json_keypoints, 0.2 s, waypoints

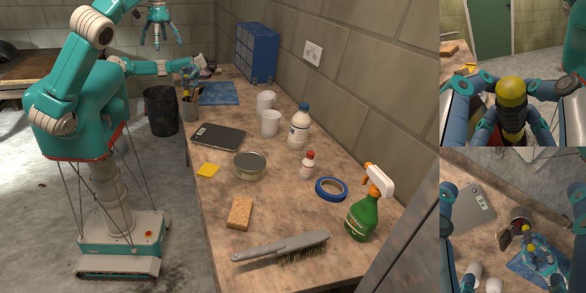R 353 39 1296, 0 0 -100, 0 100 0, 126, tips 0 -73 123, 72 0 123, 0 72 123, -72 0 123. L 419 174 1092, -20 -97 -11, -71 7 70, 31, tips 0 20 120, 21 0 121, 0 -24 122, -23 0 121. Camera 591 -1009 1559, -1 82 -58, 100 2 1
{"right": {"points": [353.4, 38.7, 1415.7, 353.2, -34.3, 1295.7, 353.4, 111.8, 1295.8], "thumb": [0.0, -72.5, 123.2], "index": [72.4, 0.0, 123.3], "middle": [0.0, 72.4, 123.3], "ring": [-72.4, 0.0, 123.3]}, "left": {"points": [443.4, 291.1, 1105.5, 401.1, 176.1, 1110.2, 437.1, 172.6, 1074.8], "thumb": [0.0, 19.7, 120.4], "index": [21.0, 0.0, 120.8], "middle": [0.0, -24.3, 122.2], "ring": [-22.8, 0.0, 121.3]}}

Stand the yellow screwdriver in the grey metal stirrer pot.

{"right": {"points": [353.3, 38.4, 1415.6, 353.1, -34.5, 1295.5, 353.4, 111.6, 1295.6]}, "left": {"points": [439.2, 292.2, 1087.8, 405.4, 175.7, 1088.7, 430.4, 173.7, 1063.3], "thumb": [0.0, -3.4, 107.2], "index": [-14.0, -3.0, 95.7], "middle": [-2.0, 16.6, 89.2], "ring": [15.2, -3.0, 92.3]}}
